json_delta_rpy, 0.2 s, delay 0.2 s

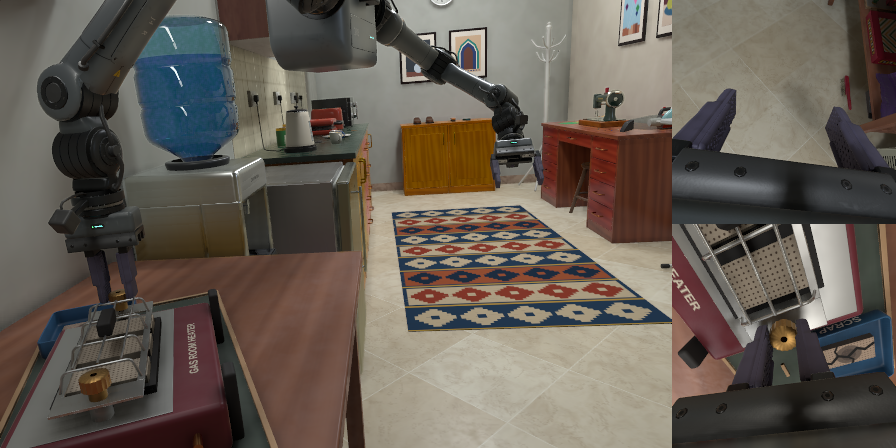R -142 -650 125, 0 0 -100, -89 -46 0, 27. L 443 138 139, 14 -73 -67, -99 -17 -3, 94. Base. Camera 403 -1167 378, -33 91 -25, 94 32 -8

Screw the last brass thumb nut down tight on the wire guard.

{"right": {"position": {"x": 0.6, "y": -0.4, "z": 2.5}, "grip": 0.44}}
